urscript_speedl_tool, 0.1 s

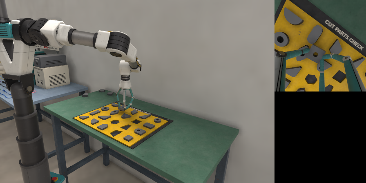R -82 520 1229, -2 100 1, 82 3 -58, 34, tips 0 -46 199, 6 11 196, -5 11 195. Base. Camera 572, 0 31 95, 100 0 0

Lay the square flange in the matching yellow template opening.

speedl(in_tool([-0.087, 0.253, -0.006, 0.00, 0.00, 0.13]), a=5)
rq_move(227)
set_thumb([0.000, 0.000, 0.000])
set_index([0.000, 0.000, 0.000])
set_middle([0.000, 0.000, 0.000])
set_base([0.000, 0.000, 0.00])
